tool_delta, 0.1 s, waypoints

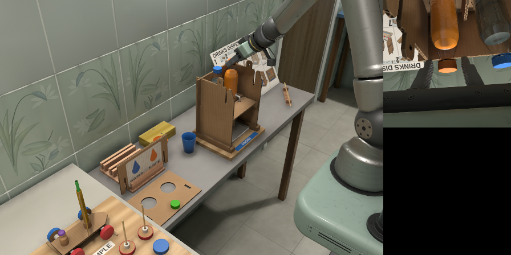R 156 568 1231, -52 73 44, -66 -1 -75, 48. Base. Camera 881, 0 58 82, 100 0 0

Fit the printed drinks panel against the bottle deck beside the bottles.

R489502476500500500500 B500500500
